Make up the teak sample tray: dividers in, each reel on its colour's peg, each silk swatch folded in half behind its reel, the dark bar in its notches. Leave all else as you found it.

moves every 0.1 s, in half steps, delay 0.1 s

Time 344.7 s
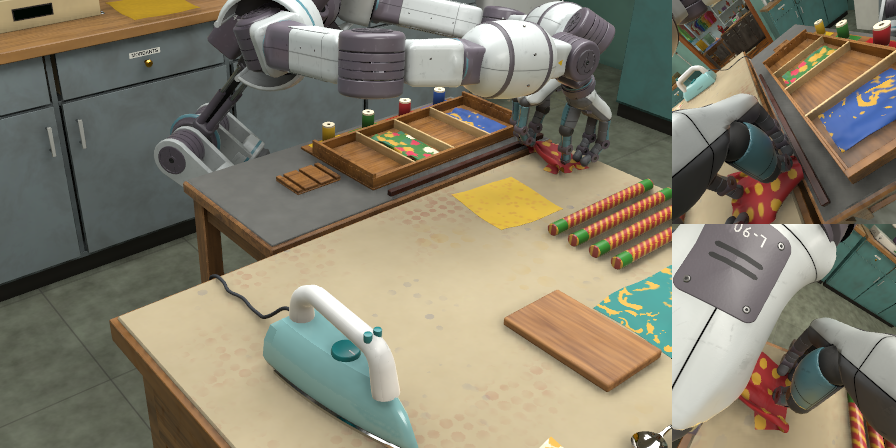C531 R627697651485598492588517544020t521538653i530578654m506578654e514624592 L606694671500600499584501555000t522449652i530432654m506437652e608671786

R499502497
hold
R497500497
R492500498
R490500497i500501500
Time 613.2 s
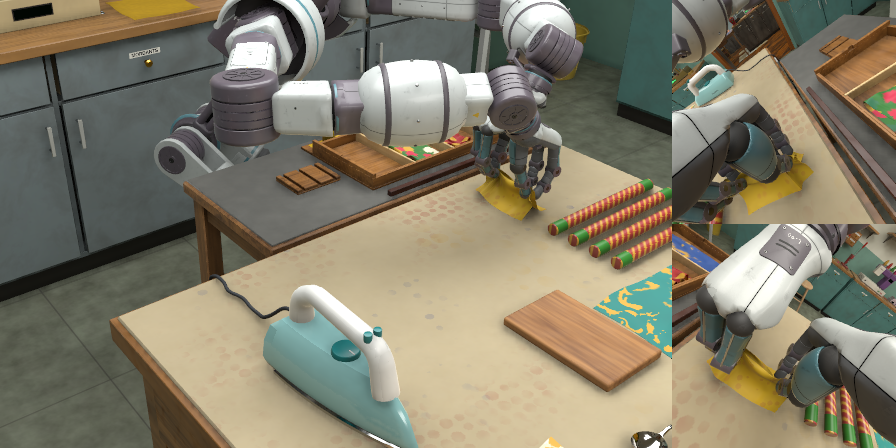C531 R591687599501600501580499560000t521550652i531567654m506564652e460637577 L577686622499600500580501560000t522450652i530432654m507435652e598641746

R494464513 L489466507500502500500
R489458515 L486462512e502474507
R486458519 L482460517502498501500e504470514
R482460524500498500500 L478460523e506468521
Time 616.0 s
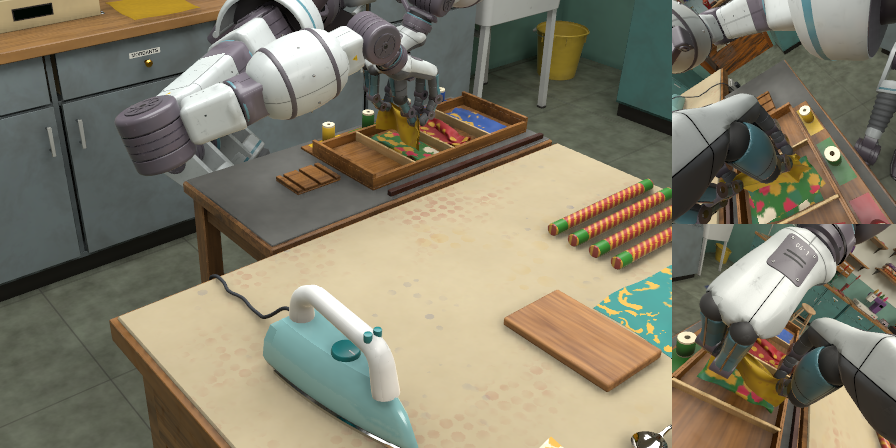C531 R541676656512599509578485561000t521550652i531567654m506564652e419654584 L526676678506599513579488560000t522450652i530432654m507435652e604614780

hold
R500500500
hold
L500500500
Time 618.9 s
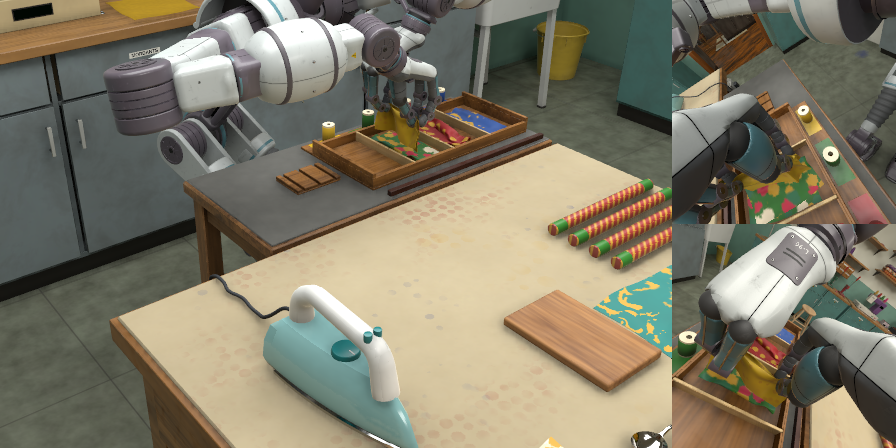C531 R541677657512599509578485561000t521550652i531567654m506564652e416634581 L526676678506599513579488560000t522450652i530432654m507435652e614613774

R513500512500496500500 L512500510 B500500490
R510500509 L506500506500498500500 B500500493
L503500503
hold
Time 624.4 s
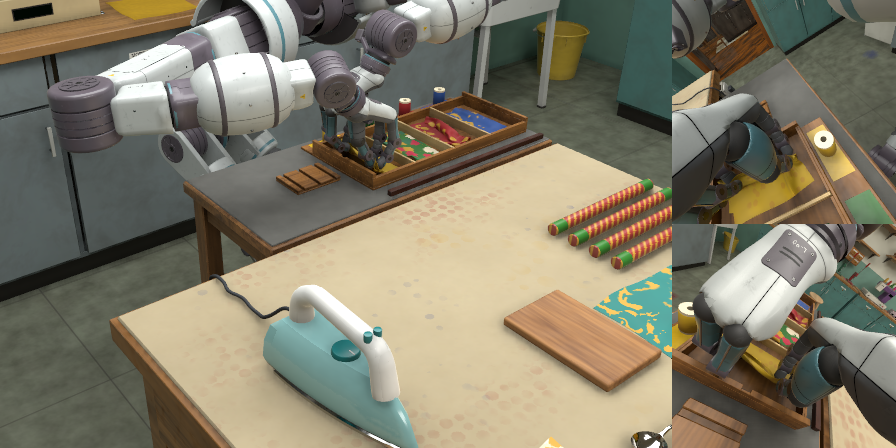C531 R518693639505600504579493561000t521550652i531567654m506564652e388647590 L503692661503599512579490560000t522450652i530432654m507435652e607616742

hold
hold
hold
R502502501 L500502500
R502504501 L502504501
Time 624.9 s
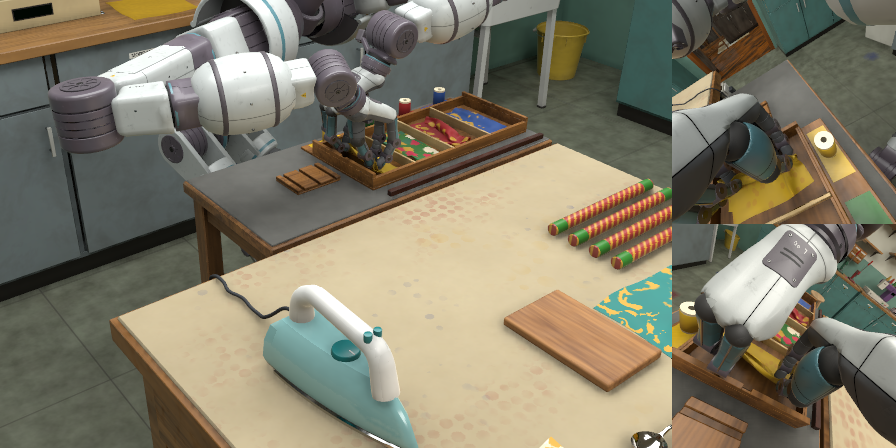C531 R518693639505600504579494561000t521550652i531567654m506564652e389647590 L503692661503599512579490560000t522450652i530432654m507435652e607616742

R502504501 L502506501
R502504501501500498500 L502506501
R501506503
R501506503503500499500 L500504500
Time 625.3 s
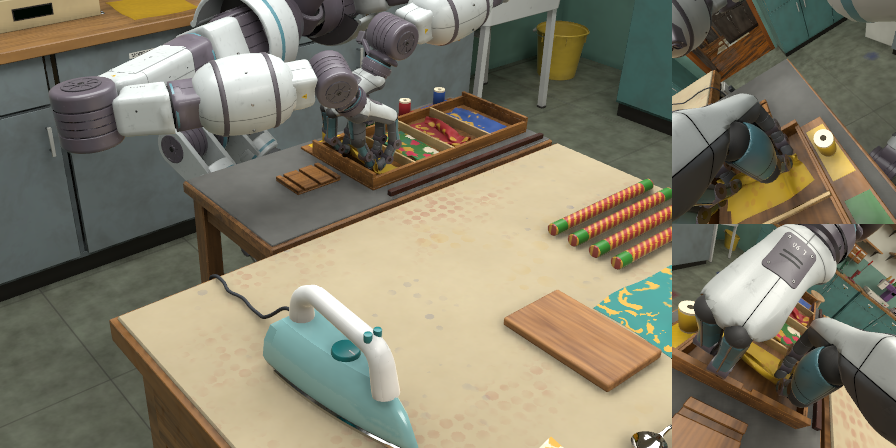C531 R519694639506600504579493561000t521550652i531567654m506564652e389647590 L504693661503599512579490560000t522450652i530432654m507435652e608617742

hold
hold
hold
Rt503516494i498487495m501498499 Lt502483493i499513495m500501499
Rt502506498i499496498m500504501 Lt501494498i499505498m499496501
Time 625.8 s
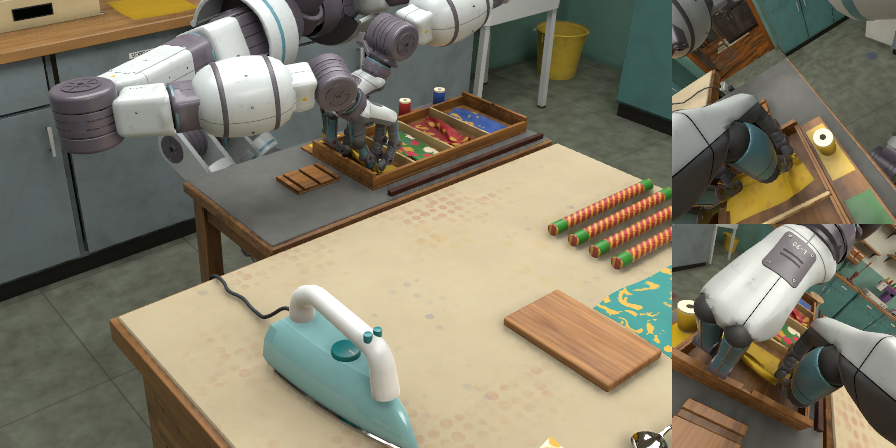C531 R519694639506600505579492561000t521550652i530567654m506564652e389647590 L503694661503599512579491560000t521450652i530432654m507435652e608617742

Rt501494501i499505500m500510502 Lt500506501i500496500m499491502
Rt501490501i500509500m500511502 Lt500510501i500492500m499489502
Rt501488502i500509501m500509502 L500500500t500511502i500492501m500488503
Rt500493501i500506500 Lt500506501m500488503
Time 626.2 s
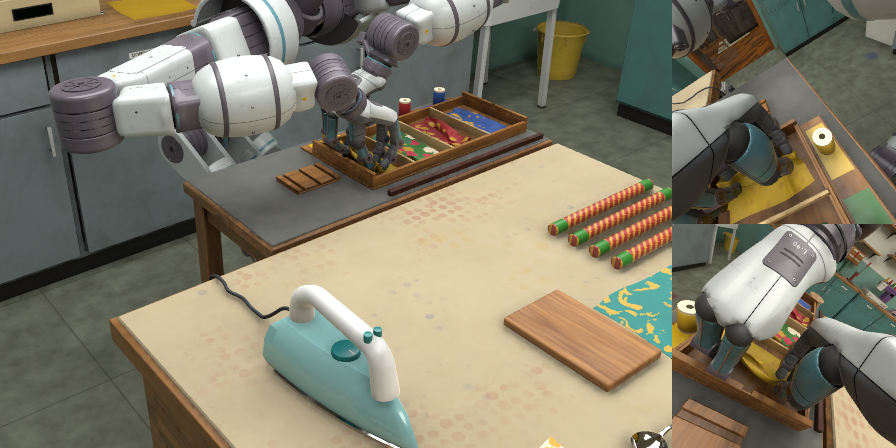C531 R519694640506600505579492561012t521542653i530574655m506575654e389647590 L504694662503599511579491560010t521458653i530425654m506430652e608617743

R499500497t500498500i500501500m500501500 Li500499500m500489503
Lm500489503
Lm499490503
Lm499490503
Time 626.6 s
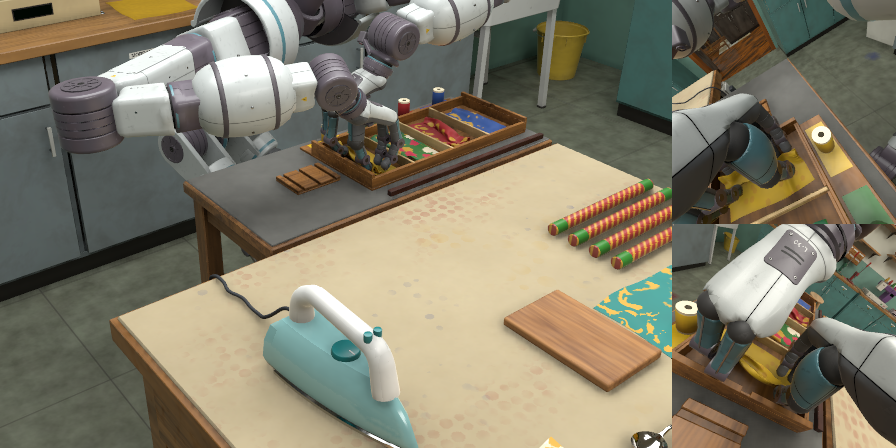C531 R519694639506600505579492561015t522540653i530576655m506576654e389647590 L504693662503599511579491561014t521460653i530425654m506426654e608617743

hold
L497504497m500490503
hold
hold
hold
Lm499491503
R499500497
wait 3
L495502496
R499498497
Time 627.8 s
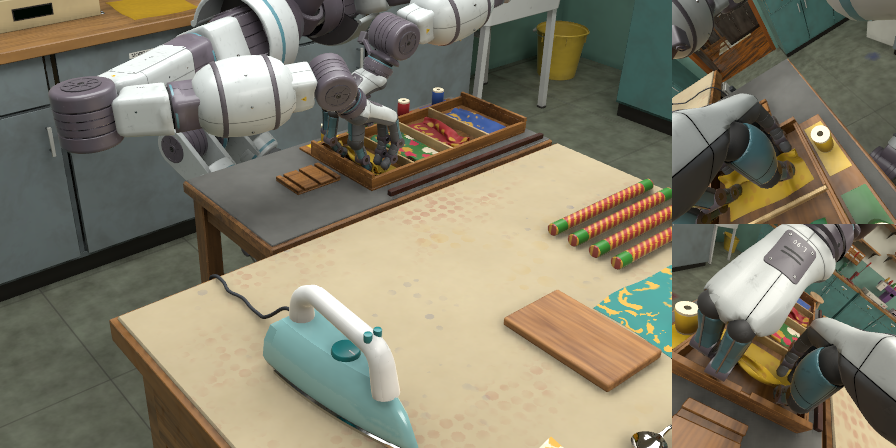C531 R519694639506600505579492561015t522540653i530576655m506576654e388647590 L504693662503599511579491561016t521460653i530425654m506424655e608618744

R497496497497500501500 L495498496500500500500
R497494497 L495494496499500502500
R497490497497500503500 L494492494499500504500m500494501
R497488497496500505500 L494490494497500503500
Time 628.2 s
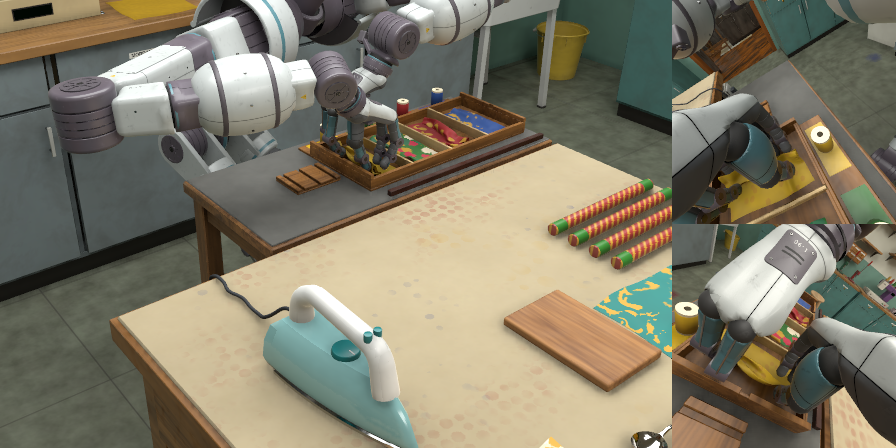C531 R518693639505600503579494561015t522540653i530576655m506576654e389647590 L503692661501599510579493561017t521460653i530425654m505421656e609618744

R495486496496500507500 L492488493496500505500m500496501
R493486496496500507500 L491484495496500507500m500497501
R493484496496500507500 L493482496496500507500m500498500e504506508
R497480497494500506500 L495482496494500506500m500501500e505500512
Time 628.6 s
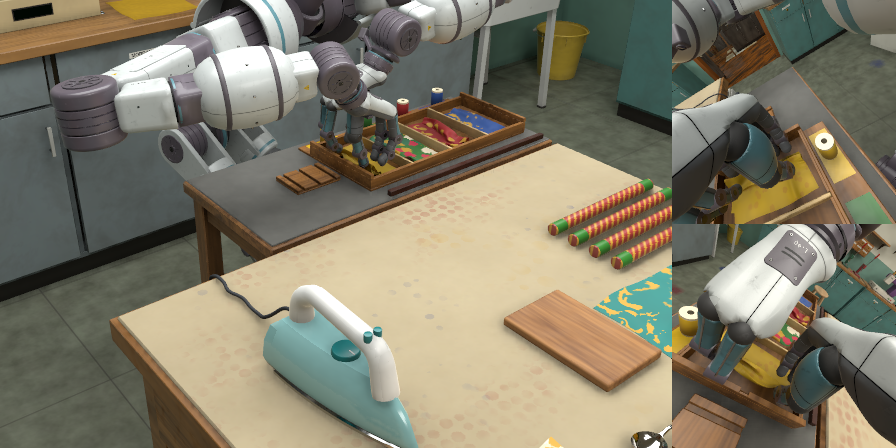C531 R517690638500600500579500561015t522540653i530576655m506576654e390645589 L502689660497600507579498561018t521460653i530425654m506418656e609619745

R501476498494500506500 L498478499494500506500m500505499
R502474501494500506500 L501474503496500507500m500505499
R503474503496500507500 L503474503496500505500
R503476503496500505500 L504478501496500505500
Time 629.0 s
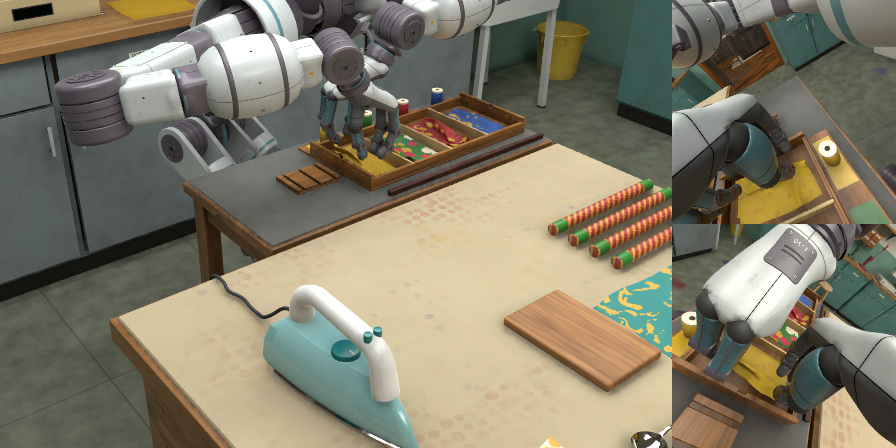C531 R517685638496600496579505561015t522540653i530576655m506576654e394642587 L502684660493600503579504561016t521460653i530425654m506423655e611620749

R503482503 L504482501
R502490501499500502500 L501490503499500502500
R500496500499500502500 L499496502
hold
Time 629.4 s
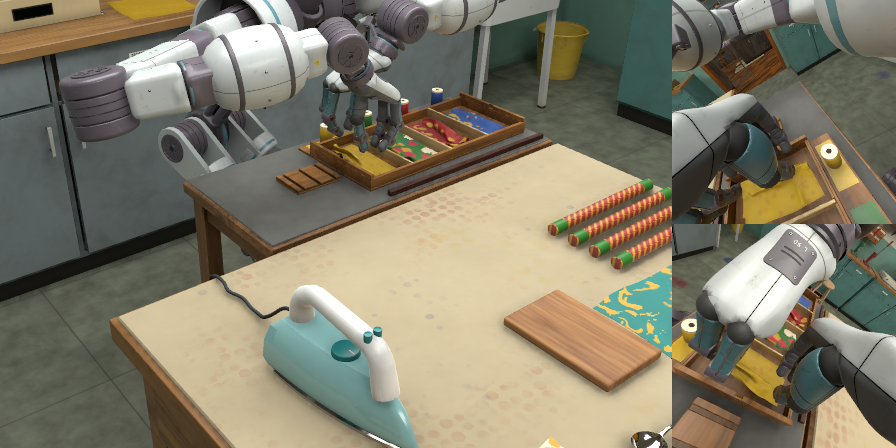C531 R517682638494600496579507561015t522540653i530576655m506576654e396640587 L502682660491600502579506561016t521460653i530425654m506424655e611620751

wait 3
R502500501
hold
R501500503
hold
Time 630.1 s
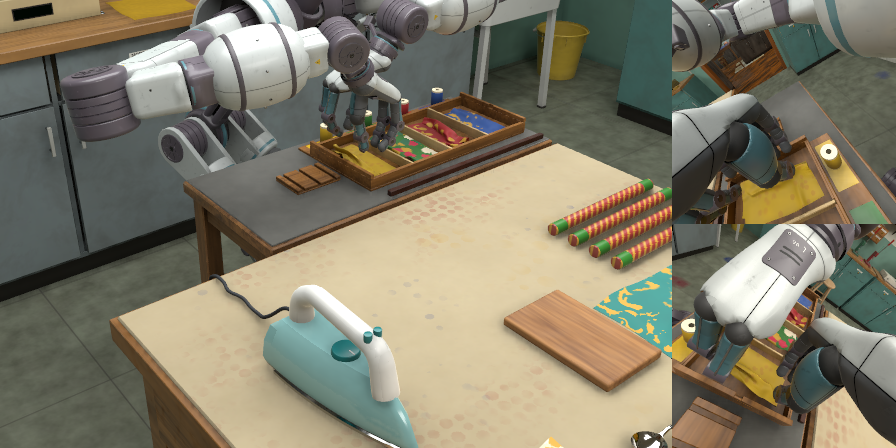C531 R518682638494600495579508561015t522540653i530576655m506576654e397640586 L502682660491600502579506561016t521460653i530425654m506424655e611620750

hold
hold
Lt505498500i500494502m500499500
Lt534483496i502468502m500485505
Lt556462481i505430490m499442504
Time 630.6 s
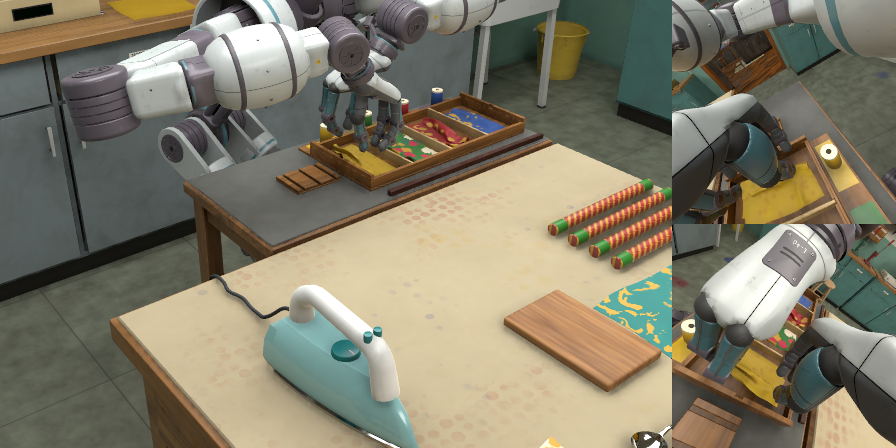C531 R518682638494600495579508561015t522540653i530576655m506576654e397640586 L502682660491600502579506561019t532457654i530415656m506420656e611620750

Lt556443461i506421476m500408486
Lt526435448i506435466m501416473
Lt495446455m502450473
Lt486469474i502486486m501481485
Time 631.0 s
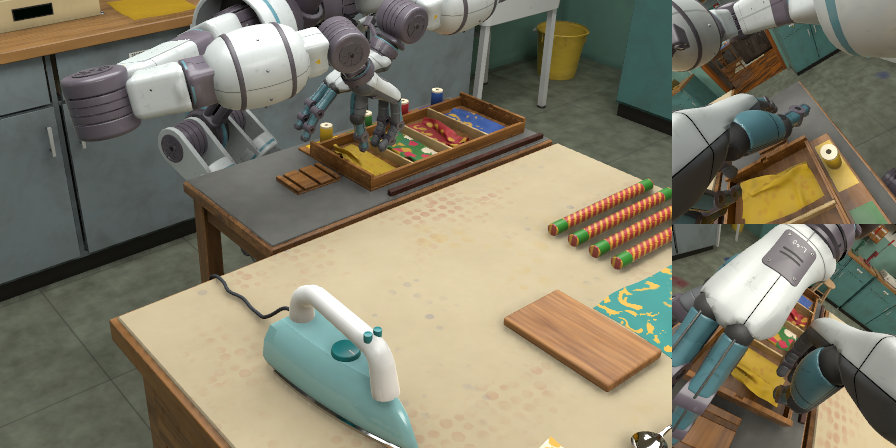C531 R518682638494600495579508561015t522540653i530576655m506576654e397640586 L502682660491600502579506561040t585385602i537329626m506322637e611620750

Lt492490492i501497497m500496496
Lt498505508i501508508m500524515
Lt492515517i502521518m500592519
Lt481522520i503527521m501626474
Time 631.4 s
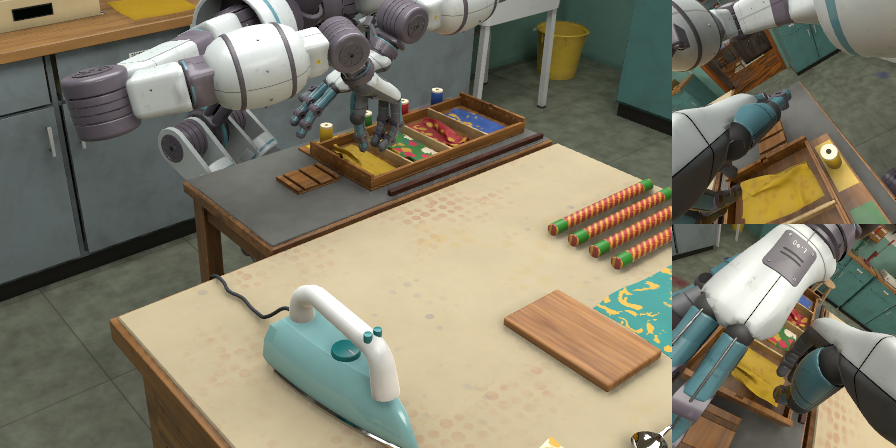C531 R518682638494600495579508561015t522540653i530576655m506576654e397640586 L502682660491600502579506561017t573380602i539334631m506352652e611620750

Lt471523515i502528518m501599431
Lt477513508m501542436
Lt488504499i500511505
Lt497504500m500500492
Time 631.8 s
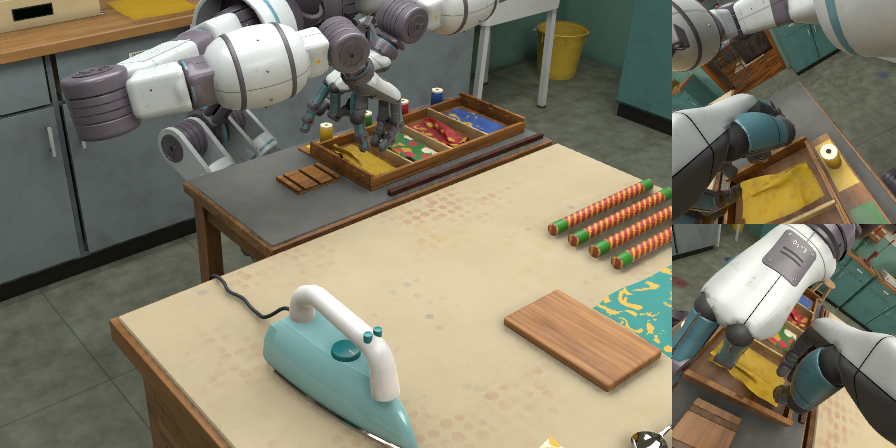C531 R518682638494600495579508561015t522540653i530576655m506576654e397640586 L502682660491600502579506561000t545400617i540362649m507451587e611620751

Lt500504501m500499493
Rt505502501i501506501m500501500
Rt533515497i502532502m500515505 Lt500502501
Rt556537482i504566491m499554506
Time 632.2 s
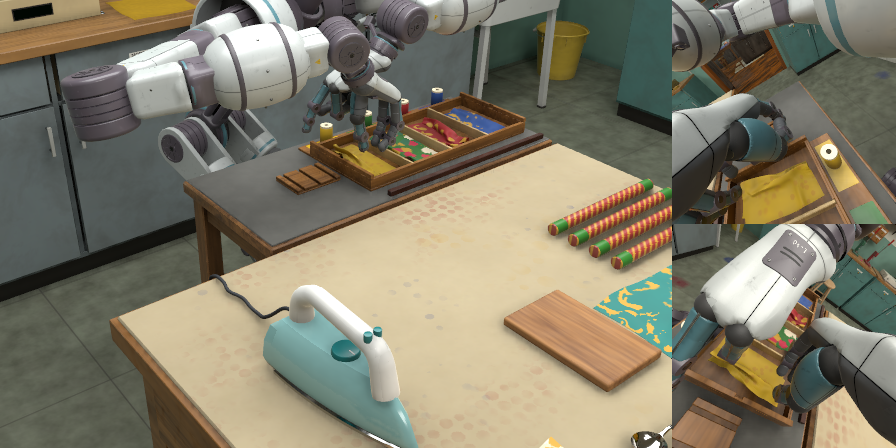C531 R518682638494600495579508561019t531543654i530585656m506579656e397640586 L502682660491600502579506561000t545404617i540364649m507450580e611620750

Rt556556462i506581475m500587490
Rt527565449i505564467m501591468
Rt496555454i504536474
Ri502515486m501525480
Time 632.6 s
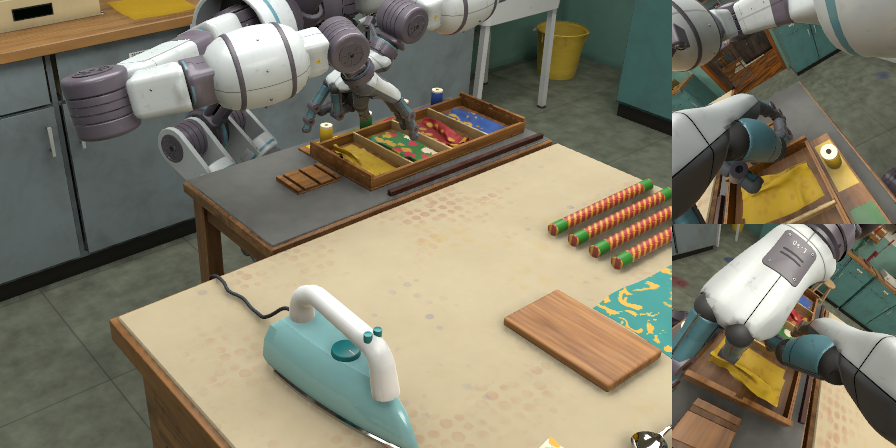C531 R518682638494600495579508561042t586614602i537670626m506681635e397640586 L502682660491600502579506561000t545404617i540364649m507450580e611620750

Rt494511489i501504497m500505495
Rt495497506i501491509m500469521
Rt492486517i503481516m500402521
Rt481478522i503470522m501370473
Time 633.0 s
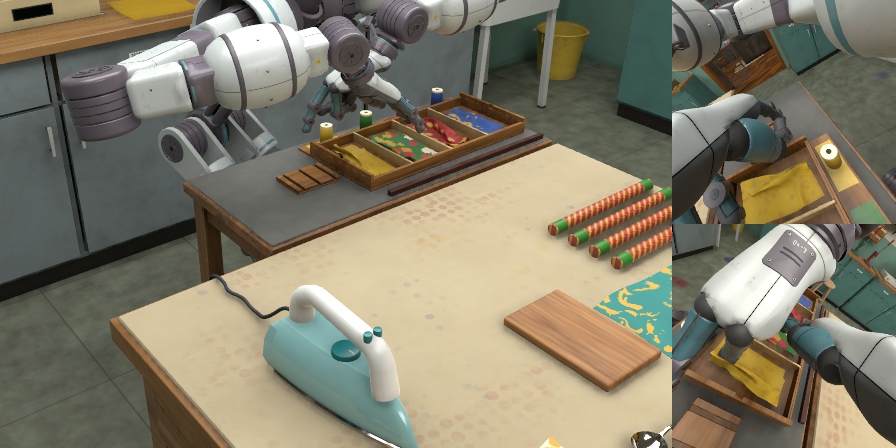C531 R518682638494600495579508561015t573621601i539666631m506646653e397640586 L502682660491600502579506561000t545404617i540364649m507450580e611620750

Rt473476517i502476516m501403428
Rt478484508
Rt486493502i499489505
Rt495496502m500500492
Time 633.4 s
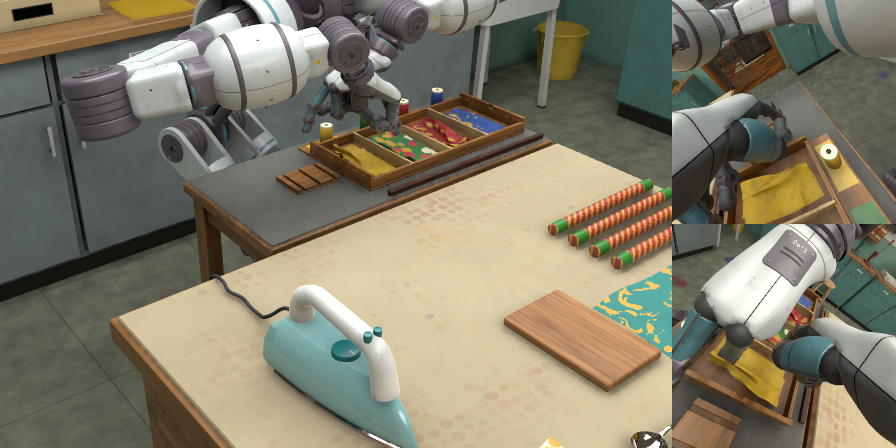C531 R517682638494600495579508561000t545598617i540641648m507550582e397640586 L502682660491600502579506561000t545404617i540364649m507450580e611620750

Rt499497501i500495502m500500498
R499500497 L504498501
L509498505
R497498495499500502500 L521498515499500497500e508496528
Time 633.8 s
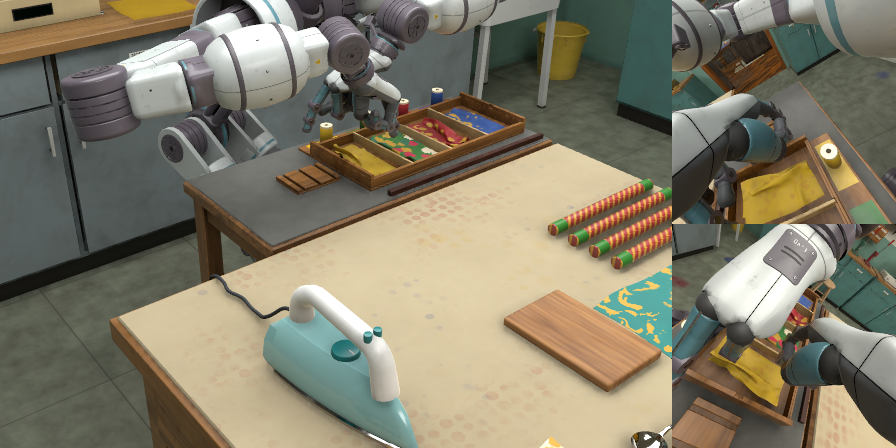C531 R517682638494600495579507561000t544596618i540636650m507549580e397640587 L503681661491600502579506561000t545404617i540364649m507450580e612621751

R495498494t500500499 L532498525499500496500e512496542
R494498492497500501500 L546498533500500494500e514496555
R493498489497500501500 L554496540500500494500e514502563
R492498487 L558496543500500492500e513500567
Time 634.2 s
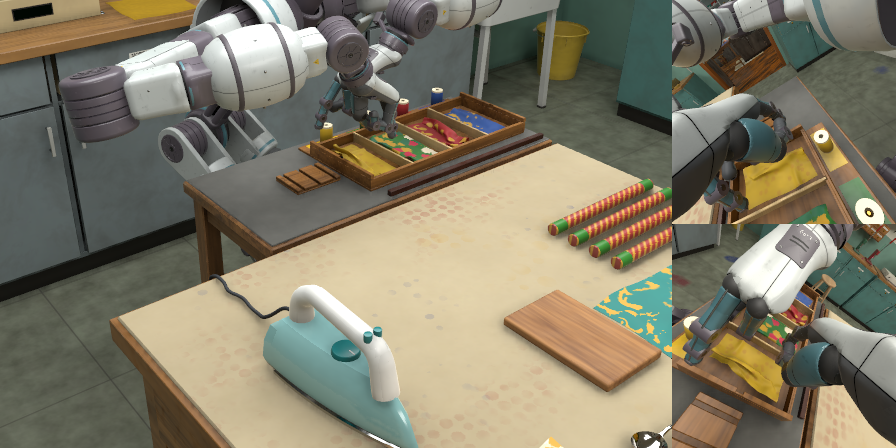C531 R516682636493600494579509561000t544596617i540636650m507549580e396641587 L512681667495600501579503561000t545404617i540364649m507450580e615620762

R492498485499500504500 L560496542502500492500e512500569
R492498485 L560496542502500492500e510498570
R492500487497500503500 L560498542502500492500e508502569
R490504486 L558502541502502492500e505502564
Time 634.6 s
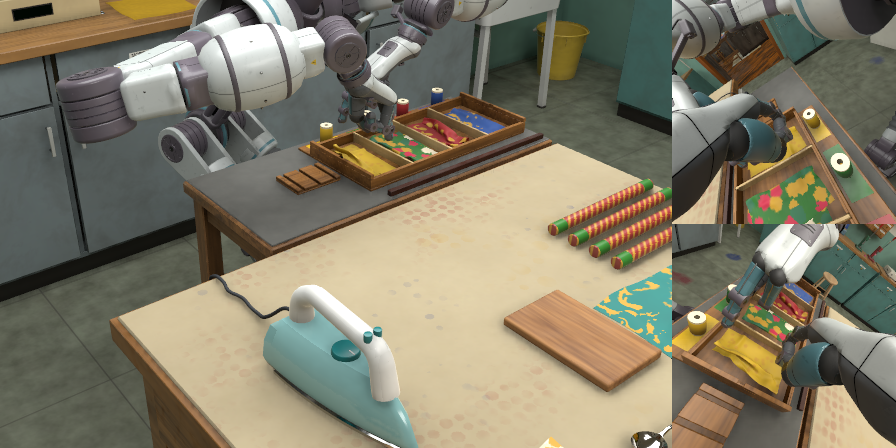C531 R514682633491599493579511561000t544596617i540636650m507549580e394642588 L524680676500600502579499561000t545404617i541364649m507450580e617621777

R490506486 L555504538503502490500e505506558
R490510484499500502500 L553508538505500491500e502506553
R490514486 L551514537507500492500e503508551
R492516487499500502500 L550514535506500494500e501504551
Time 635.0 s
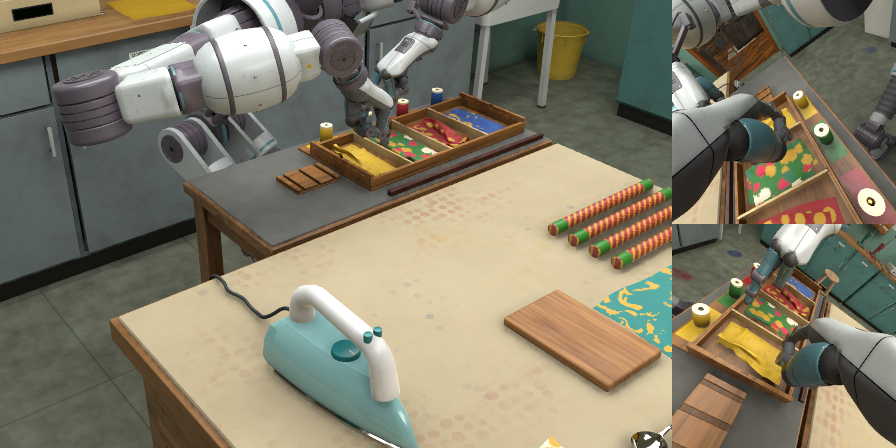C531 R512684630490599493579512561000t544596617i540636650m507549580e392644589 L536682684506600504579493561000t545404617i540364650m507450580e618623789

R492516487 L548516534506500494500
R492518487497500501500 L543518530506500494500
R493518489 L536518524506500494500
R494518492499500502500 L526518519504500495500
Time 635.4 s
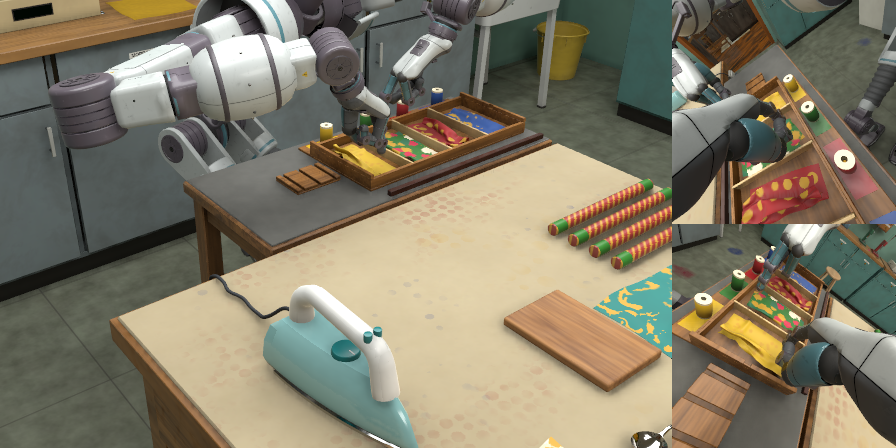C531 R510687628490599492579513560000t544596617i540636650m507549580e389645590 L545686691509599508579488560000t545404617i540364650m507450580e617625798

R495518494 L517520512
R497516497 L510520507
R498514499 L507520504e499500504
R498512499 L503516503e499500502
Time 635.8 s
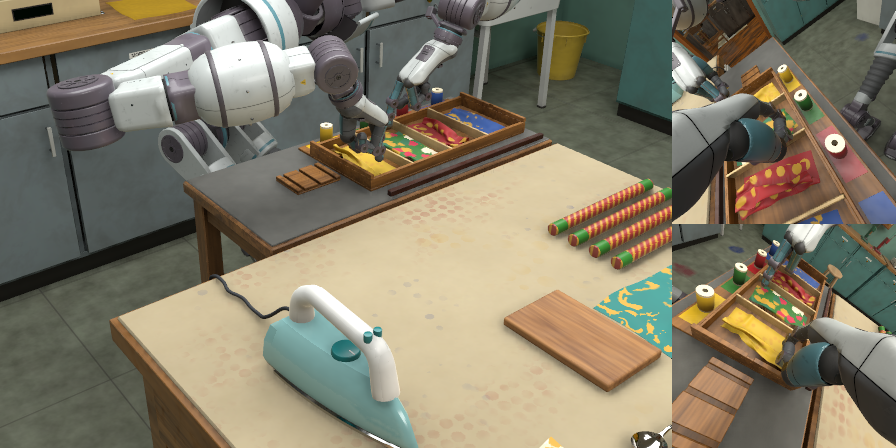C531 R510691627489599492579514560000t544596617i540636650m507549580e388646590 L548690693511599508579487560000t545404617i540364650m507450580e618627800

R498508499 L502510501
R500506500
L500502500
R500500500
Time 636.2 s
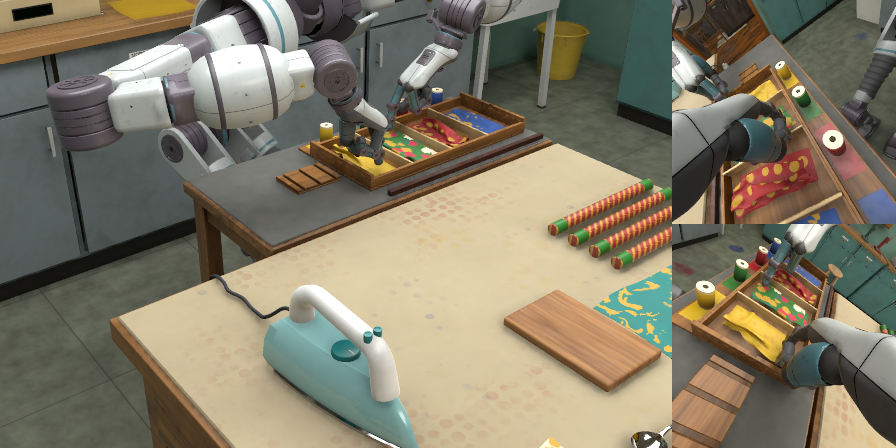C531 R510692627489599492579514560000t544596617i540636650m507549580e388646590 L548691693511599508578487560000t545404617i540364650m507450580e618627800

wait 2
R502502501 L500502500
R504506501 L500506500
R505508504 L498508499
R503508503 L498506499
